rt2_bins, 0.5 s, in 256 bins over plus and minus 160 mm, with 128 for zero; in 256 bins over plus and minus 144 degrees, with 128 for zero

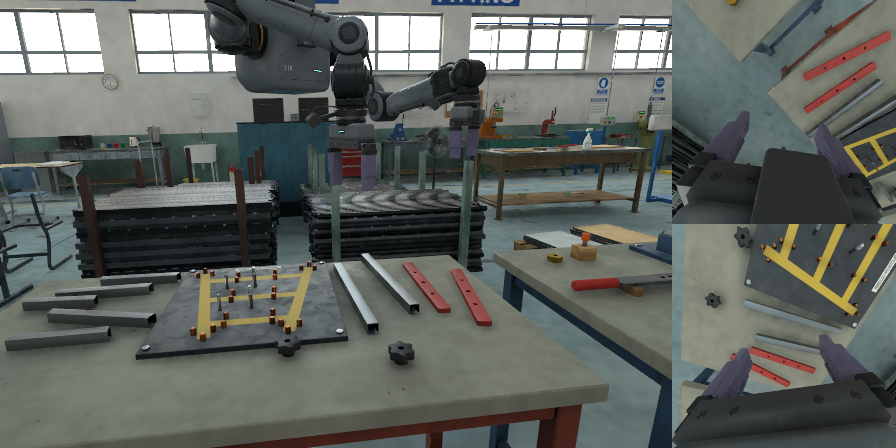R 575 -329 281, 0 0 -100, -99 15 0, 94. L 637 82 317, 0 0 -100, 0 -100 0, 94. Base. Camera 1127 -973 409, -66 71 -25, 73 68 -2

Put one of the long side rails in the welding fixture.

0 177 188 129 128 128 174 0 128 128 128 128 128 128 0 128 128 128
